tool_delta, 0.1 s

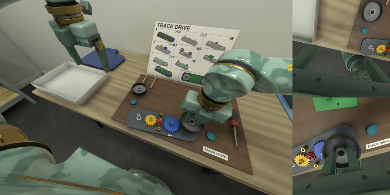R 168 331 157, 0 100 0, 89 0 -45, 25. L -187 189 299, 0 100 0, 93 0 -36, 110. Base. Camera 426, 0 78 63, 100 0 0

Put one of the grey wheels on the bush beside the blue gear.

R500499509500500499475 L500500500 B500500500
